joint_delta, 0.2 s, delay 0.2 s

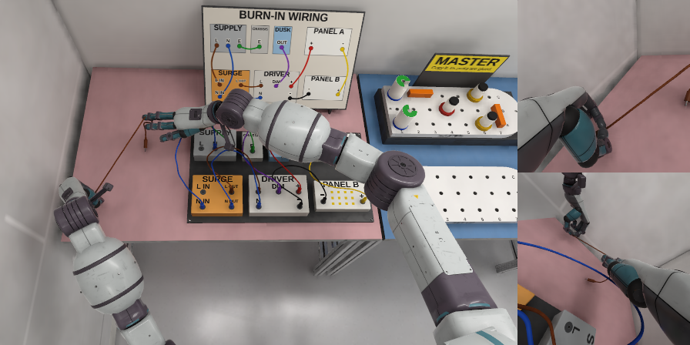R joints 82 12 -80 63 78 -38 -30, 866 161 115, 30 7 -95, 31 94 16, 35, tips 72 128 91, 37 177 120, 8 190 126. L joints 32 17 15 90 9 -75 28, 755 489 30, 17 -22 -96, -79 -62 0, 0, tips 27 -48 133, 28 -67 136, 9 -55 84. Torso joints 552. Base. Camera 216 198 1201, 38 -18 -91, -28 -96 7

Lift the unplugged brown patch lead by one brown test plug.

R496508505507488517531501t500500500i500501499m485500499 L493504506501505502496501t499488494i501511493m500500498 B500500500
